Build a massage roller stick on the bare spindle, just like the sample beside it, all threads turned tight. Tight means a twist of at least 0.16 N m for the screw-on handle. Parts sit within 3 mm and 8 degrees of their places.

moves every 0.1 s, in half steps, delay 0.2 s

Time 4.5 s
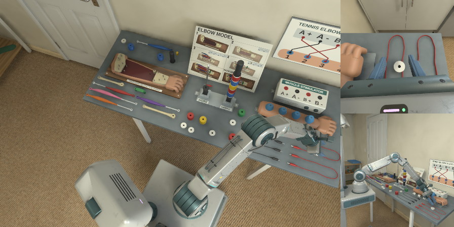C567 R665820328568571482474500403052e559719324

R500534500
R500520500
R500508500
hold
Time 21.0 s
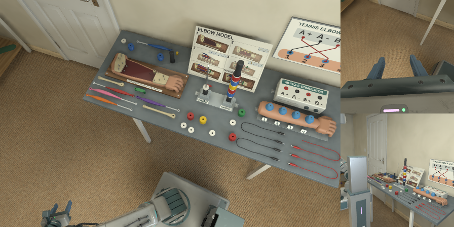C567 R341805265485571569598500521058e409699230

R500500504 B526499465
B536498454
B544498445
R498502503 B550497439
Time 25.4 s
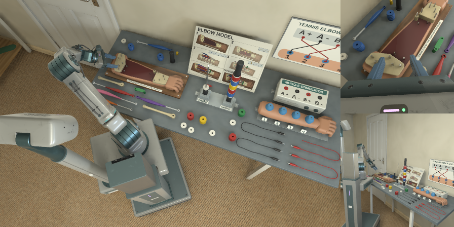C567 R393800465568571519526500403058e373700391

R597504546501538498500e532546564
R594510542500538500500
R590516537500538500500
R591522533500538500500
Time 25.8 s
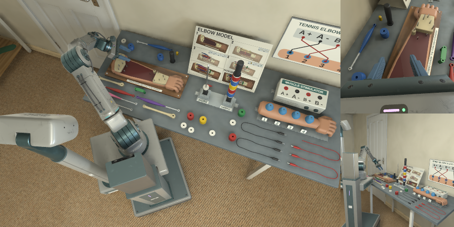C567 R413800475572569499499500400058e380708404

R590530530502538501500
R589534529502536501500
R584534526501534503500
R576534523501528503500
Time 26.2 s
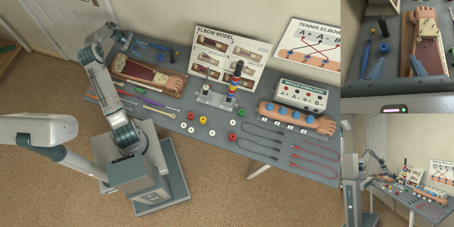C567 R432805482569569479471500404058e391720417

R563528520502520501500
R551522517502514501500
R537516512502508501500
R525510509502504501500
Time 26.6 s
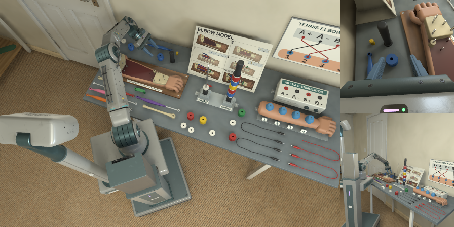C567 R449811487562570466452500412058e404734427

R511504505
hold
hold
hold
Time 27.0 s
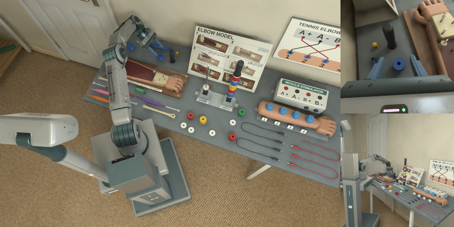C567 R454814489560571464448500415058e409739429

R502516497
R504532493
R504544493
R505544496
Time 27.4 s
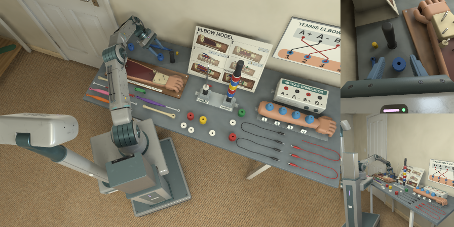C567 R455816489560571464448500414058e409739429

R504540498
R503536499
R500524500
R500514500
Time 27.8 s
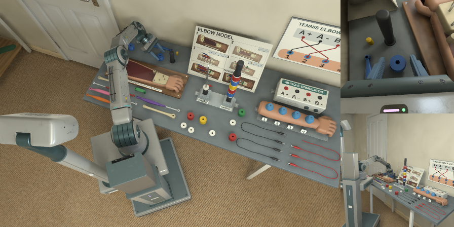C567 R455825488560571464448500414058e409744430

R500506500
hold
hold
hold
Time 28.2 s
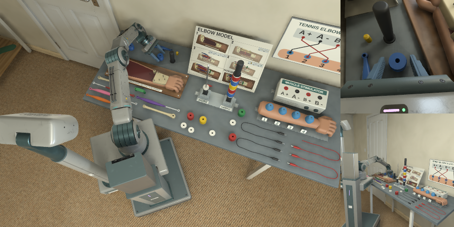C567 R455828488560571464448500414058e410746431

R500500500500500500460
R500500500500500500460
R500500500500500500460
R500500500500500500490
R499490497500500500490
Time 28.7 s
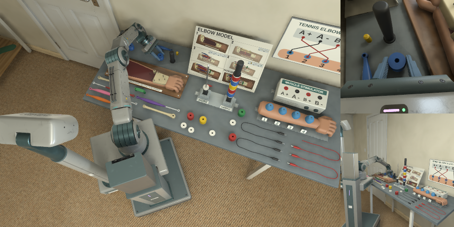C567 R455828488560571464448500414040e410747431

R500472496500502500490
R502450489500506500500
R504432479501514503500
R508418465502520504500
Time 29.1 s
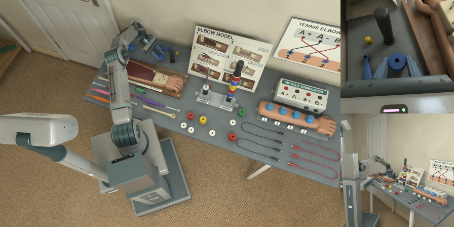C567 R455824487560571463447500415039e409744431

R512410453502528504500
R514410445502530504500
R519412438501530503500
R525414433502528501500e508424465
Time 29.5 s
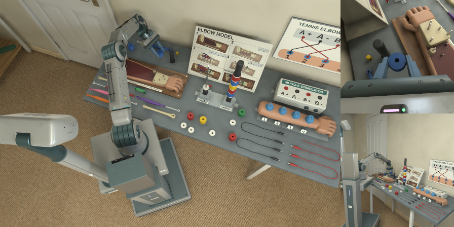C567 R457807480552573456435500424039e411730427

R534420434502522501500
R541426433500514500500
R548428433498508499500
R551428433500506500500
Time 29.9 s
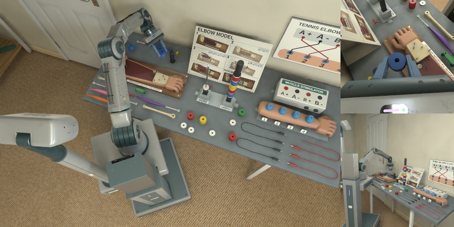C567 R463790466542575449422500437039e413714419

R551430433500506500500
R552430434498506499500
R551430433
R551430433498504499500
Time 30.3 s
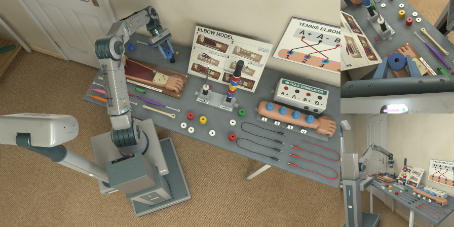C567 R474775452540575447420501441039e417699409

R551430433497504498500
R552430434
R551430433497502498500
R550432434497502498500
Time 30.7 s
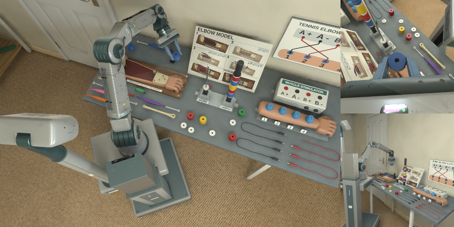C567 R485760438539573444418500443039e421689399

R547440442497502498500
R543452456497502498500
R535464468
R525478483
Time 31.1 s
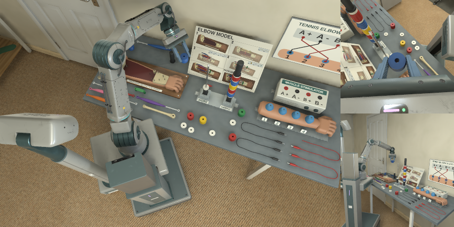C567 R495747425539572443417500444039e424681389

R514490493
R506496499
hold
hold
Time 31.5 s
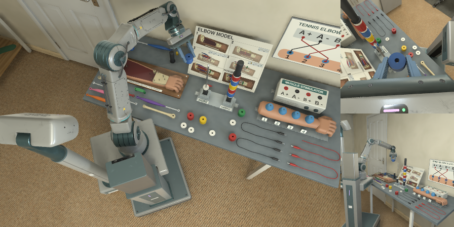C567 R500743422539571442417500444039e426680386

hold
R531500508
R560500515
R573502516
R565500514
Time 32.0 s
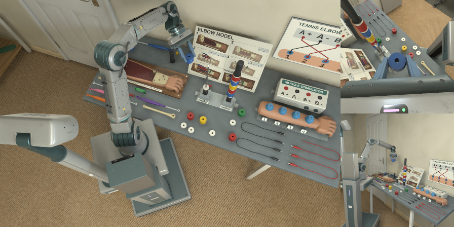C567 R501742422540571442417501444039e427681387

R548498510
R532500506
R515500503
hold
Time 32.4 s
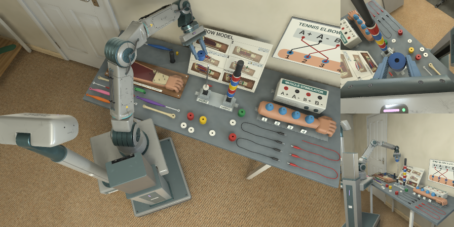C567 R515742425539571442417500444039e434686394

hold
hold
R510498485
R520498470e500494493
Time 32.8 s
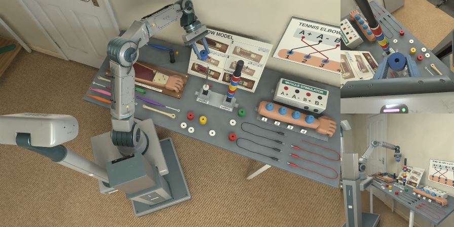C567 R517742425540571442417500444039e435687395

R524498463e500492488
R521500468e503492488
R516502475e504492491
R512504482e503494495
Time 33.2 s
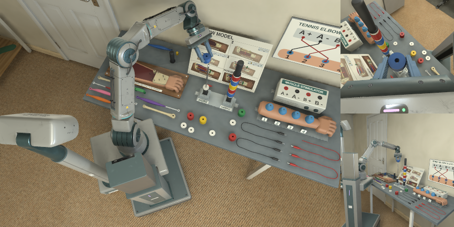C567 R521742420539571442417500444039e435686393

R505504492e502498497
R502506497
R501508498
R501508498
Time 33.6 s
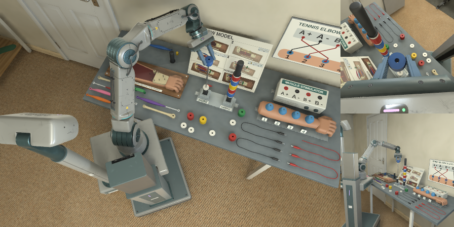C567 R523743417540571442417500444039e436684392

R500510500
R498512499
hold
hold
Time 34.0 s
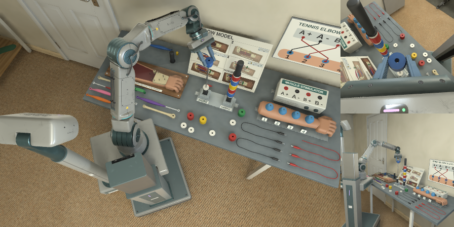C567 R523745416539571442417500444039e436685392

hold
R503504499503500502500
R504508498507500504500
R502514497
R498522499
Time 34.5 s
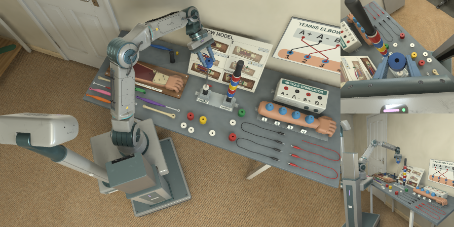C567 R523746416539572442417500444039e436685392

R496536502497500498500
R498550503493500496500
R500570504
R501588503
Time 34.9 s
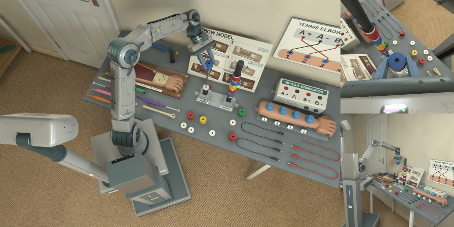C567 R523751416538573444417500444039e437685392

R500600500
R500606500
R499608502
R499606502500500500500
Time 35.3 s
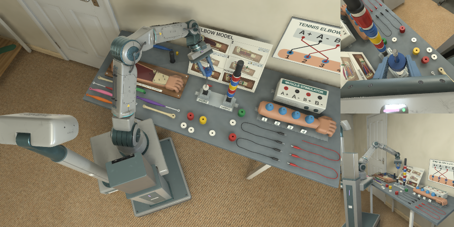C567 R523768416539571442417500444039e438691399

R500594500
R500578500
R500558500
R499542502
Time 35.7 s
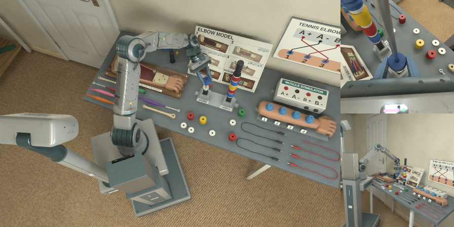C567 R523790416539571441417500444039e440700408

R500526500
R500514500
hold
hold
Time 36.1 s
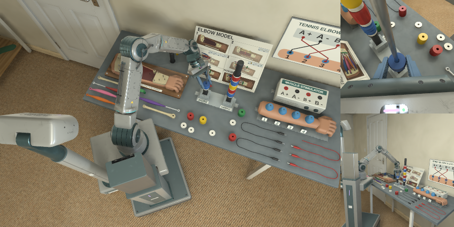C567 R523800417539571442417500444039e442704411

R500504500500500500513
hold
R500502500
hold
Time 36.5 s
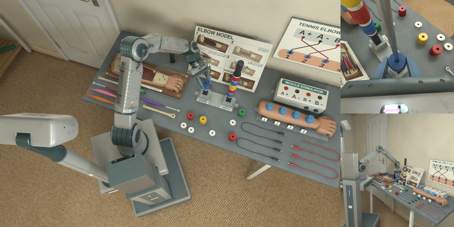C567 R523801416539571441417500444053e442705412

R492498512
R480498530
R471500538
R471500534
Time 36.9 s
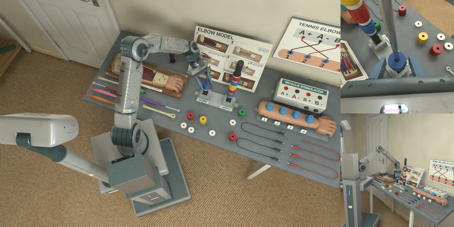C567 R522801417539571441417500444052e441705412

R469498518
R465498506
R455498488e464482493
R446496465
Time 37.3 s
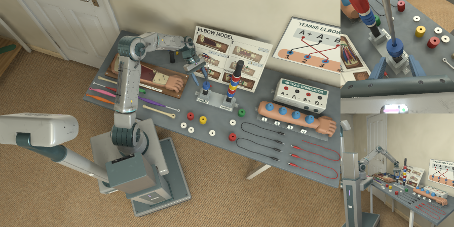C567 R516801424539571441417500444052e438706413

R450498441502500501500
R467504422
R490512408502502501500
R514516402502502501500
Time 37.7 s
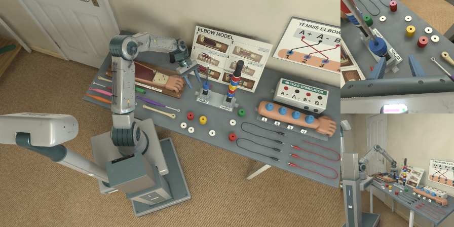C567 R506800417539571442417500444052e431700410

R531520401503500502500
R540524402
R545526405500504500500
R548530407498506499500
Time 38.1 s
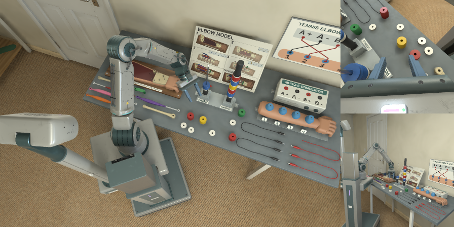C567 R508803397539573443417501444052e432695405

R552530409498508499500
R555528412498510499500
R554526416497512498500
R550524423497512498500
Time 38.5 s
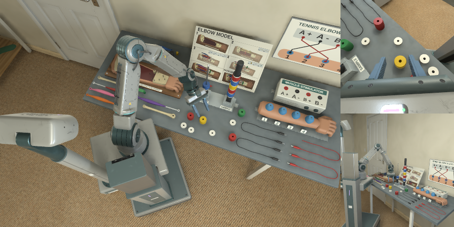C567 R518809377536572441415500448052e442698406

R537520438498508499500
R526516457500504500500
R512512474500502500500
R505506489
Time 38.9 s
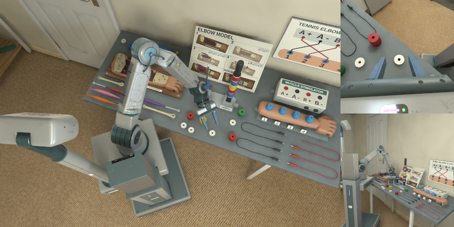C567 R528815361532571437411500455052e455704406

R500502496
hold
hold
hold
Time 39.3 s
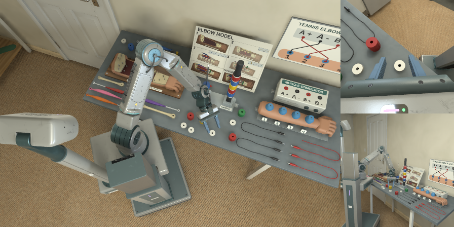C567 R530816358531571437410500455052e457705406

R499516497
R499532494
R499544494
R498544496
R499540497
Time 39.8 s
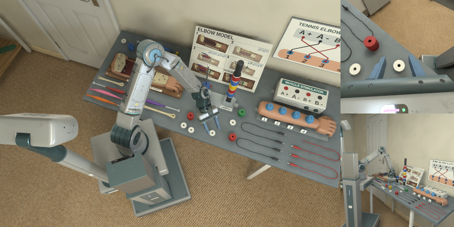C567 R530820357531571437411500455052e459708408

R501534498
R500524500
R500514500
R500506500
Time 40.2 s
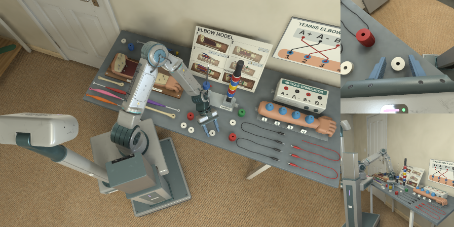C567 R530828356532571437410500455052e461715412

hold
hold
R500502500500500500460
R500502500500500500460
R500502500500500500460
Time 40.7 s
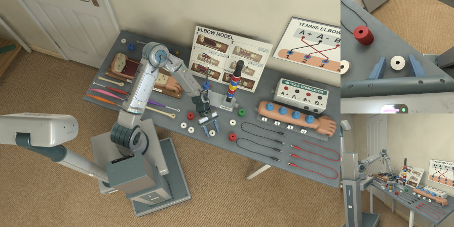C567 R529830356531571437410500455052e462717412

R500502500500500500469
hold
hold
R500496500
R499482502
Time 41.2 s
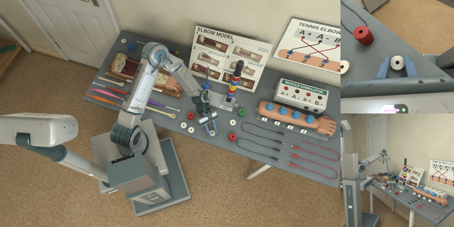C567 R529830356531571437410500455031e462717413

R491462511502500501500e477464488
R479440525504498500500
R468428541506496502500
R460422558505496503500
